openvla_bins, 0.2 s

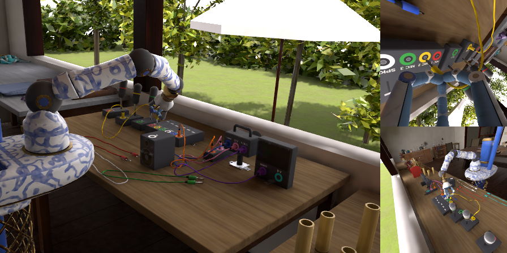R -160 -67 1801, -38 45 81, -31 -89 34, 1, tips 0 -9 130, 8 1 134, -9 1 133. Base. Camera 1376, 5 -95 -31

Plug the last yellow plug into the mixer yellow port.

128 128 130 132 128 129 0 128 128 128 128 128 128 128 128 128 128 128 128
